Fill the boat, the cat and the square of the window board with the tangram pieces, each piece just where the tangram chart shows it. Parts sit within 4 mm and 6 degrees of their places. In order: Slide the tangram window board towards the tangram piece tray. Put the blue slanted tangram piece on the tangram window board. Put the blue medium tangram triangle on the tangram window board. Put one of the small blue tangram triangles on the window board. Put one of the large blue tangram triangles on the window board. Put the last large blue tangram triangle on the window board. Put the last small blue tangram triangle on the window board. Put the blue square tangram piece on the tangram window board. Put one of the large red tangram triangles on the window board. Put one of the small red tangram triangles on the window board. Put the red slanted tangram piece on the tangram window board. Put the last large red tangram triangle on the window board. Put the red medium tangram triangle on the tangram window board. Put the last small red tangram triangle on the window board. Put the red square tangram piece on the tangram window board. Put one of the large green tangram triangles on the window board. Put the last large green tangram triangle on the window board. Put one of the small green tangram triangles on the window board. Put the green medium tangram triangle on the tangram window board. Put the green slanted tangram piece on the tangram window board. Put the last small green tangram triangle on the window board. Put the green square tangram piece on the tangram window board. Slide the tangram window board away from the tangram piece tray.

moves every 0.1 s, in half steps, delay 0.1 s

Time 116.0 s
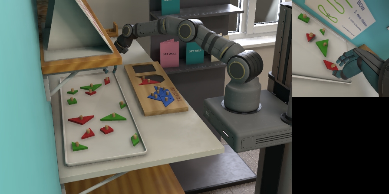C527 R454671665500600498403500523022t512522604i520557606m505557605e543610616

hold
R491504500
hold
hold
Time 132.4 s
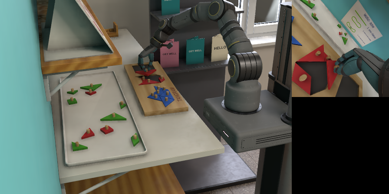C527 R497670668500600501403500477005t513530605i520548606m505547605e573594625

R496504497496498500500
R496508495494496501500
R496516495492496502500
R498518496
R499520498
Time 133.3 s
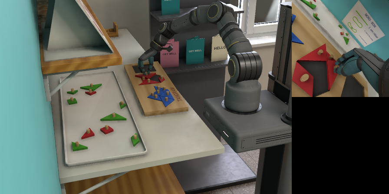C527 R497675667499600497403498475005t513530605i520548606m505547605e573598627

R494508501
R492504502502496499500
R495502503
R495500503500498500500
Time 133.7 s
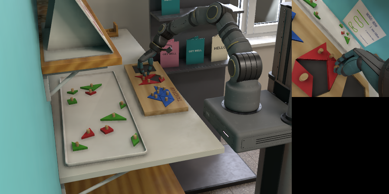C527 R496676668500600498403499474005t513530605i520548606m505547605e572599628

hold
R497500499
hold
R499500498
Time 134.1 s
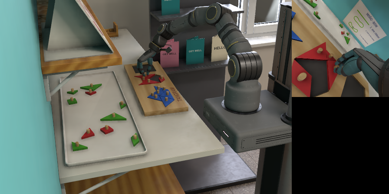C527 R496676668499600497404499474005t513530605i520548606m505547605e571599628

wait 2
Rt500502499i500499499
R499502498t500499500i500499500m500499500
Ri500501500m500501500
Rt500498500i500502500m500502500
Rt500498500i500503500m500503500
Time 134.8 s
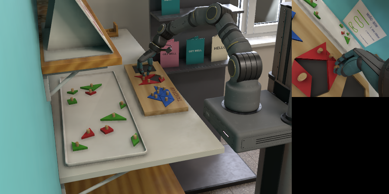C527 R496676668499600497404499474008t513528605i520549606m505548605e572599628

R500496500t500497500i500504500m500504500
R500486500t500493500i500508500m500508500
R497474499
R491460491i500504500
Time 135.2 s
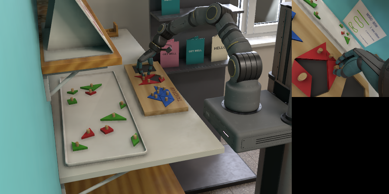C527 R496675668499600497404499474020t512523605i520556606m505555605e572599627

R481452478500502500500t500499500
R456454450500504500500
R433462421500506500500
R408472389500508500500
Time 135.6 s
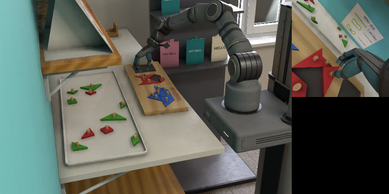C527 R493669664499600497403499475023t512521605i521557606m505557605e571596625

R394482365502508499500
R390490347502510499500
R390496338502510499500
R397498332500510500500
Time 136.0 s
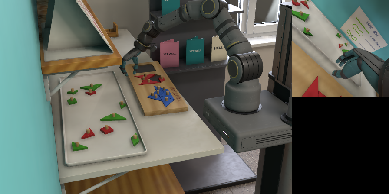C527 R475666641500600498402500480023t512521605i521557606m505557605e563589615

R403498327500510500500
R410498324500510500500
R417498320501510502500
R423498317501512502500
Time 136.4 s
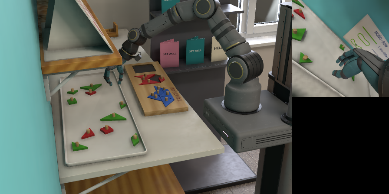C527 R462666618500600498401500485023t512521605i521557606m505557605e556586607

R431498316503512501500
R439498314503512501500
R447498312501510502500
R453502312501510502500
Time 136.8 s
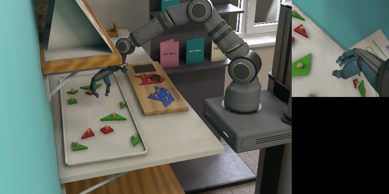C527 R451666587500600499400500492023t512521605i521557606m505557605e546584587

R460506313500510500500
R469514322500510500500
R477522338500508500500
R486528369501508502500
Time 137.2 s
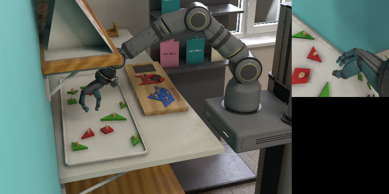C527 R446668563500600499400500496023t512521605i521557606m505557605e542586573

R492530402
R496524437
R498516463
hold
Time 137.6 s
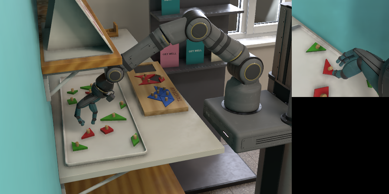C527 R445672547500600500400500499023t512521605i521557606m505557605e540590560

hold
hold
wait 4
R502500504
hold
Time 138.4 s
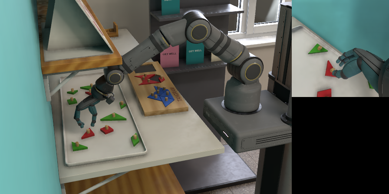C527 R444672546500600500400500499023t512521605i521557606m505557605e540590559

hold
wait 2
R501512502502502499500t500507500i499493500m500495500
R502526504
R502534504t500507500i500493500m500495500
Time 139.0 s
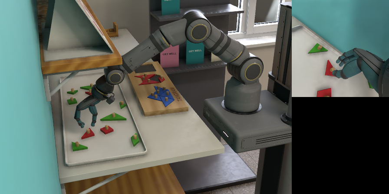C527 R445673546500600500400500499021t512523605i520556606m505556605e540590559

R500534504t500507499i500493499m500494499
R499522503t500507500i500493500m500495500
R499514503i500493500m500495500
Rt500503499i500498499m500500499
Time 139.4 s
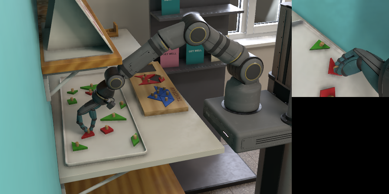C527 R445678546500600500400500500005t512530605i520547606m505549606e539592558

Rt501503498i499499498m500500499
hold
hold
R500500500i500500499
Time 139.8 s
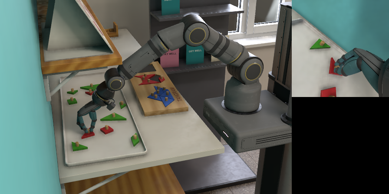C527 R445679547500600500400500500005t512530605i520546606m505550605e539593558

hold
hold
R500486500
R499470503
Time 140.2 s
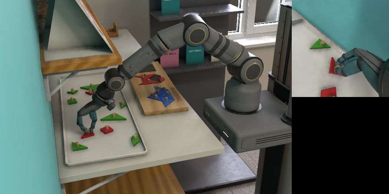C527 R445679547500600500400500500006t513530604i520548605m505550605e539593558

R501452511500496500500
R502444523500492500500
R507446552500482500500
R512454581499472498500
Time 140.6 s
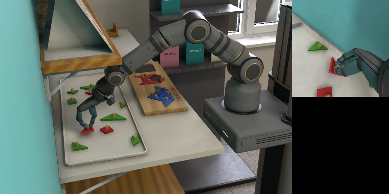C527 R445673548500600500400500498006t513531604i520548605m505550605e540590560

R520468615499462498500
R527478638500454500500
R538486651500448500500
R545490658500446500500
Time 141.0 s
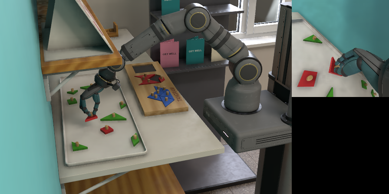C527 R447668562501600501402501482006t513531604i520548605m505550605e542586576

R556494662500446500500
R564496664498446501500
R576498666498446501500
R585498666498446501500
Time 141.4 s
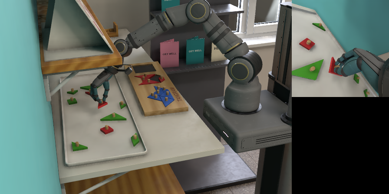C527 R456667589500600502412501452006t513531604i520548605m505550605e550588602

R594498666498446501500
R602500664497446499500
R611500664499446498500
R619502662499446498500
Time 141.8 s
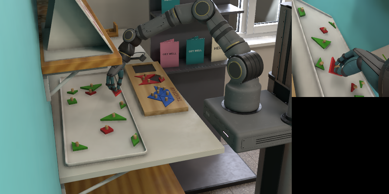C527 R468666611499600501426500432006t513531604i520548605m505550605e556591613

R628504663499446498500
R634506657499448498500
R633510647499450498500
R628514631501454497500
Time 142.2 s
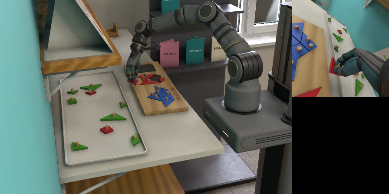C527 R486666636499600501448500414006t513531604i520548605m505550605e563597623

R609518605501462497500
R585518579501472497500
R555514549498482496500
R532510529
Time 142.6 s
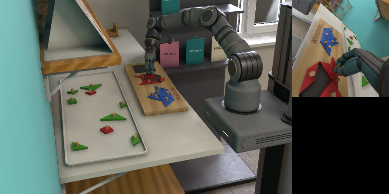C527 R504668654498600501468500405006t513531604i520548605m505550605e566604629

R515504513499494498500
hold
R503500501502498499500
hold
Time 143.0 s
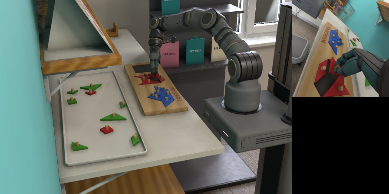C527 R508670658499600500472500404006t513531604i520548605m505550605e566607630

hold
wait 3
R498500496
hold
hold
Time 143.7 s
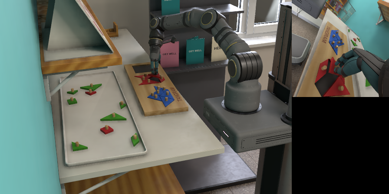C527 R508670658500600501473501404006t513531604i520548605m505550605e566606630

hold
hold
R497504499497492504500
R496508497496486506500
R496516497496486506500
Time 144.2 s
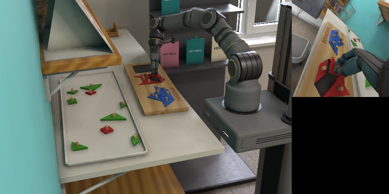C527 R508670658498600500475499403006t513531604i520548605m505550605e566607630

R496520497
R499522498
R499520498
R500518500
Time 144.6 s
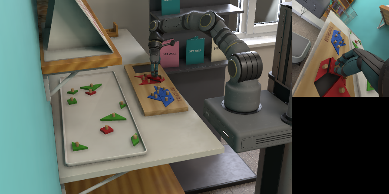C527 R508673657497600499479498402006t513531604i520548605m505550605e566609631

R500514500
R499510498500498500500
R498506496
R497504495
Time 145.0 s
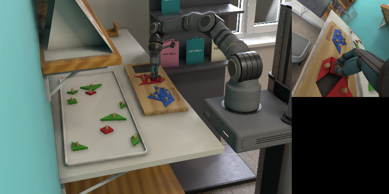C527 R508675657497600499480498402006t513531604i520548605m505550605e565610631

hold
R498502496
hold
hold
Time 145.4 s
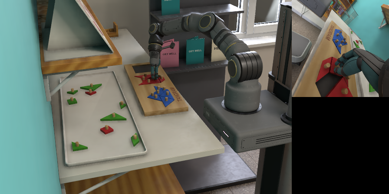C527 R507676657497600499480498402006t513531604i520548605m505550605e565610631

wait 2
R499500498t500501500
R499502498t500501500i500500501m500499500
Rt500499500i500501500m500501500
Rt500498500i500502500m500502500
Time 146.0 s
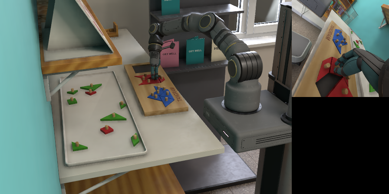C527 R507676657497600499480498402006t513530605i521548606m505550605e565610631

R499500498t500497500i500503499m500503500
R499496498t500497500i500504500m500504500
R499486498t500493500i500508500m500507500
R497474499m500504500
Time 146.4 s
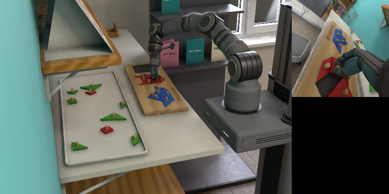C527 R507676657497600498480498402012t513527605i521551605m505553605e565610631

R488460494500504500500
R473452491500512500500
R439454479500530500500
R402462467499546498500
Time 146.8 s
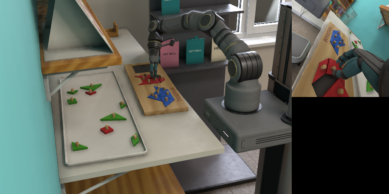C527 R506671656497600499478498402023t513522605i521557605m505557605e565608630

R365472455501566497500
R338482445500578496500
R322490440499586498500
R316496436499590498500
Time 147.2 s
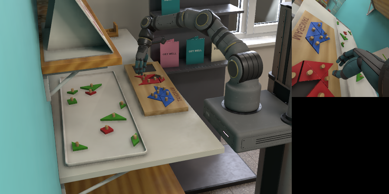C527 R489666651498600500451499413023t513522605i520557605m505557605e560606627

R314502437500592500500
R314508437500590500500
R323516441500586500500
R338524445500578500500
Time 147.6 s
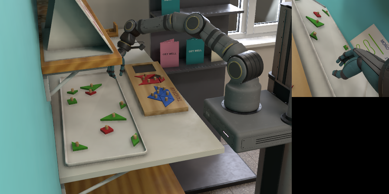C527 R458667640500600500414500449023t513522605i520557605m505557605e544609617

R367530455503564501500
R398530465503548501500
R433524477504532503500
R462516485
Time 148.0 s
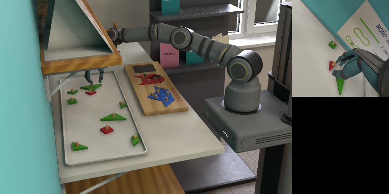C527 R438671633501600499402501480023t513522605i520557605m505557605e532622607

R481510494503510501500
R492504497
hold
hold
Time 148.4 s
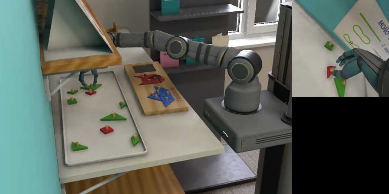C527 R435673632501600500401501486023t513522605i520557605m505557605e531625605

hold
R498514501499500503500t500504500i500497500m500497500
R498526501t500506500i500494500m500495500
R499536503t500506500m500495500
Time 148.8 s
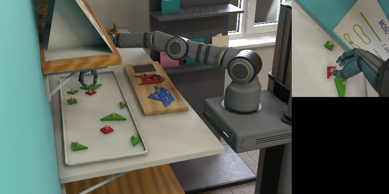C527 R435673632500600500401500486020t513523605i521556605m505556605e531625605

R500534500t500506500i499494500m500495500
R500526500t500505500i499494500m500495500
Rt500505500i500494500m500495500
Rt500506500i500494500m500495500
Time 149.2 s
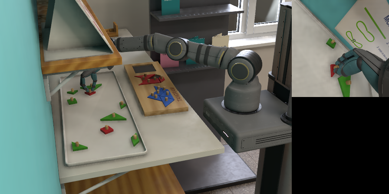C527 R435678632500600500401500486007t513529605i520549606m505549605e531626606

Rt500503499i500498499m500499499
hold
hold
hold
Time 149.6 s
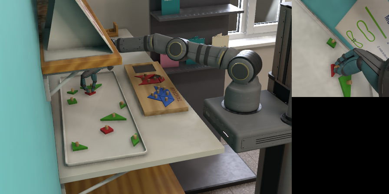C527 R435679632500600500401500486006t512530605i521548606m505549605e531626606

hold
R500486500
R500470500
R502452504500506500500
R504444509500514500500
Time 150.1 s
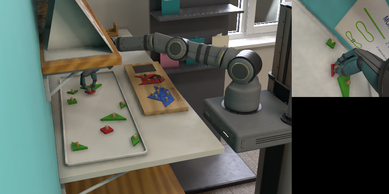C527 R435676632499600500401499486006t512530605i521548605m505549605e531625606

R513446523500530500500
R522454536500548500500
R533466551500568500500
R542478560500580500500
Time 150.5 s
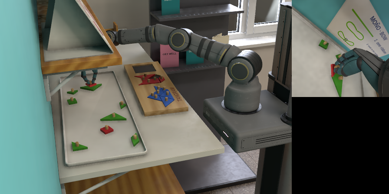C527 R437668637500600500400500507006t512530605i520548605m505549605e534612606

R550488567500588500500
R558494570500592500500
R562496568500592500500
R567496565502594499500e496466451
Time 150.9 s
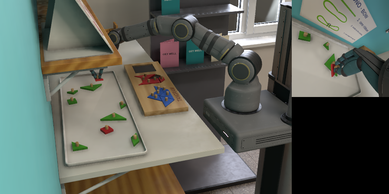C527 R444667646500600500411500546006t512530605i520548605m505549605e536604602

R572496561503594501500
R577496558503594501500
R582496554502594499500
R583496548502594499500
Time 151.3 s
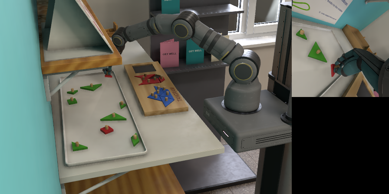C527 R457667656499600500449500586006t512530605i520548605m505549605e535598593

R585498543502594499500
R588500535502594499500
R590500530501594497500
R592500524501594497500
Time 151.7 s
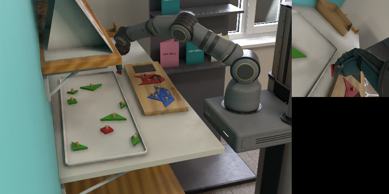C527 R470667663499600500496500600006t512530605i520548605m505549605e533600588

R591500518501594497500
R590500512501592497500
R589500506499592498500
R587500500499592498500
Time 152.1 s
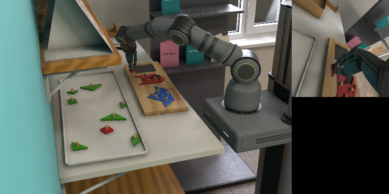C527 R484667665499600501543500590006t512530605i520548605m505549605e532602588

R585502497499594498500
R580506490499592498500
R574510487498588496500
R564514485498580496500
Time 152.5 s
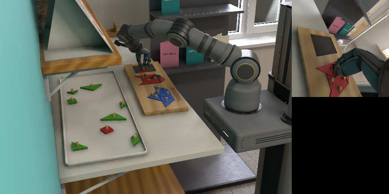C527 R497667665499600501581500559006t512530605i520548605m505549605e531605591

R548516485498564496500
R536516487499548498500
R522512491499532498500
hold
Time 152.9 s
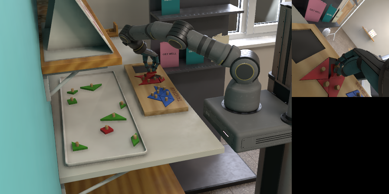C527 R503669663500600501594499534006t512530605i520548605m505549605e531608594

R505504497498510501500
hold
hold
R502500499500500500500
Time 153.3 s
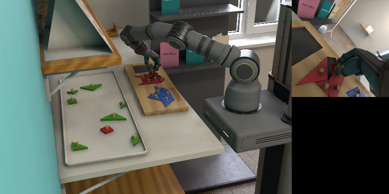C527 R504670663500600500596500529006t512530605i520548605m505549605e531609595

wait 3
R497502499
R496508497
R496516497
R499522498
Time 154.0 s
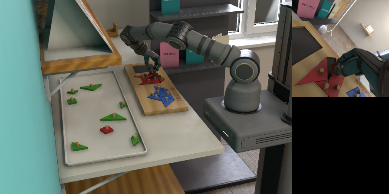C527 R504670663500600500596500529006t512530605i520548605m505549605e531609595

R499522498
R500522500
R500518500
R500514500
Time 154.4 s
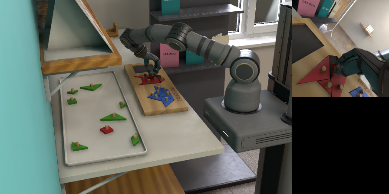C527 R504674663500600500596500529006t512530605i520548605m505549605e530610595

R499510498
R498506496
R497504495
hold
